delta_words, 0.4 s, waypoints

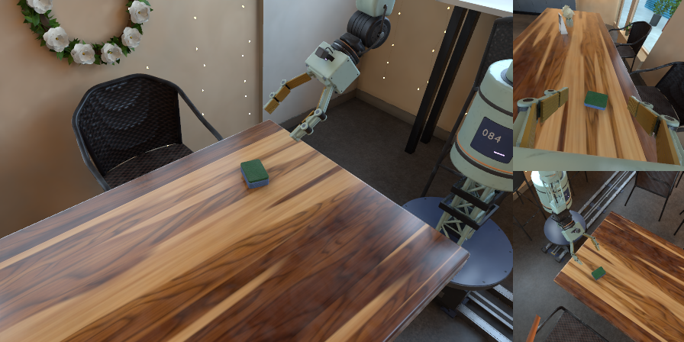R 69 553 848, -68 66 -33, -43 0 90, 146. Camera 735, 0 66 75, 100 1 0

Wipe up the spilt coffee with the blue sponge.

done
